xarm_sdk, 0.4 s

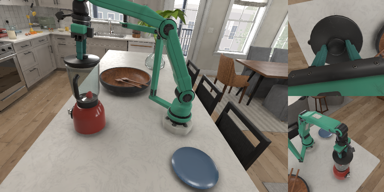R 382 -325 398, 8 -7 -99, -65 -76 0, 51. Camera 664 297 585, -65 -57 -50, -69 72 9
arm.set_servo_cartesian([382.4, -325.4, 397.9, 180.0, -6.1, -40.2])
arm.set_gripper_position(392)

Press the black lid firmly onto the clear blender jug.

arm.set_servo_cartesian([382.5, -325.6, 386.1, 180.0, -6.2, -40.2])
arm.set_gripper_position(291)
